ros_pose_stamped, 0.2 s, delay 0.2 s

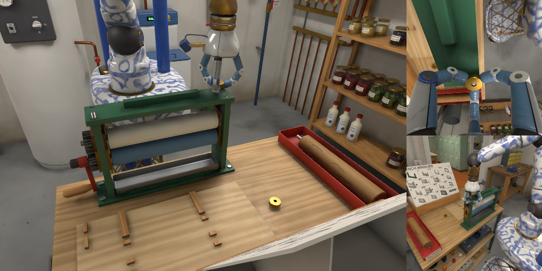R 396 174 238, 0 -1 -100, -81 58 0, 23, tips 0 -20 131, 17 10 131, -16 9 131. Base. Camera 987 -125 519, -77 34 -54, 39 92 2
pose: {position: {x: 0.3964, y: 0.1740, z: 0.2377}, orientation: {x: 0.457, y: -0.890, z: 0.003, w: 0.003}}
gripper: {position: 0.0226}
thumb: {thumb_x: 0.0000, thumb_y: -0.0204, thumb_z: 0.1314}
index: {index_x: 0.0166, index_y: 0.0100, index_z: 0.1315}
middle: {middle_x: -0.0156, middle_y: 0.0093, middle_z: 0.1310}
base: {forward: 0.0000, left: 0.0000, turn_left: 0.000}

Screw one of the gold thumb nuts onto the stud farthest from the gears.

pose: {position: {x: 0.3959, y: 0.1743, z: 0.2396}, orientation: {x: 0.053, y: -0.999, z: 0.004, w: 0.002}}
gripper: {position: 0.0079}
thumb: {thumb_x: 0.0000, thumb_y: -0.0052, thumb_z: 0.1219}
index: {index_x: -0.0030, index_y: -0.0011, index_z: 0.1166}
middle: {middle_x: 0.0027, middle_y: -0.0019, middle_z: 0.1154}
base: {forward: 0.0000, left: -0.0002, turn_left: 0.000}
